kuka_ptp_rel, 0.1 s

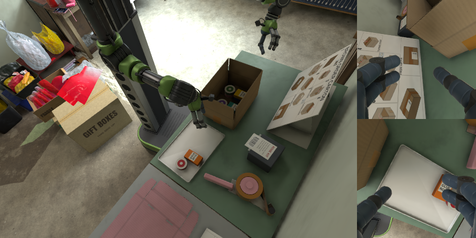R joints 13 -8 103 34 -102 55, 444 -239 195, 28 -5 -96, 36 -92 15, 67, tips 0 -42 145, 12 42 146, -12 42 146. L joints 22 30 43 25 -97 -78, 588 240 206, 25 -87 -43, -61 20 -76, 44, tips 0 31 145, 12 -29 146, -12 -30 146. Torso joints 821. Base. Camera 698 -684 1007, -36 41 -84, 88 44 -16

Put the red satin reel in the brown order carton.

R: PTP_REL {A1 4.03, A2 1.74, A3 -4.65, A4 -0.96, A5 -1.14, A6 -6.28}
R: GRIP(67.5)
L: PTP_REL {A1 0.00, A2 -0.03, A3 0.07, A4 0.00, A5 -0.03, A6 0.01}
L: GRIP(44.1)
